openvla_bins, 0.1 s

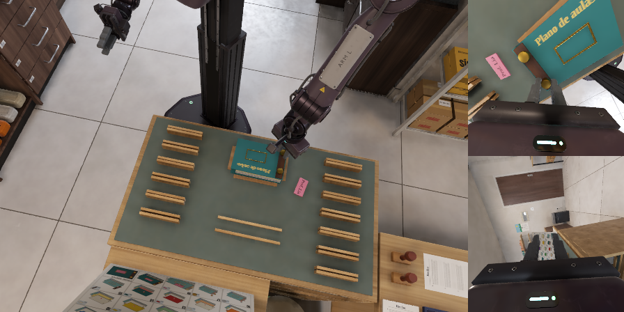R -425 -352 1037, -29 92 -27, 4 29 96, 26. L 159 -13 1018, -6 40 91, -59 -75 29, 19. Base. Camera 988, 6 -40 -91

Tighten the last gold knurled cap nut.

128 128 128 128 128 128 59 128 128 128 126 145 166 0 128 128 128
